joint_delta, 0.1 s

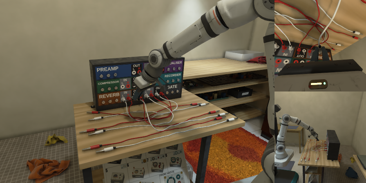R joints -30 9 114 2 24 -5, 561 277 116, 45 29 -85, -54 84 0, 11. Torso joints 300. Base. Camera -156 487 422, 90 -27 -35, -29 -96 -1

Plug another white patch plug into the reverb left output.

R516557471319484780489
